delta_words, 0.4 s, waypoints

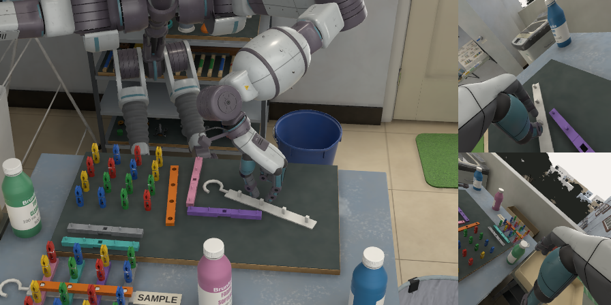R -567 877 1442, 0 100 0, 25 0 -97, 119, tips 21 -14 152, 30 130 154, 6 130 155. L 70 1182 1318, 0 100 1, -94 0 34, 6, tips 21 -38 153, 24 -73 155, 9 -56 80. Camera 1240, -1 63 78, 100 1 0

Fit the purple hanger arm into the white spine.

R right 0 L up 17 tipaway 0 open 15t500510500i498487500m500500510
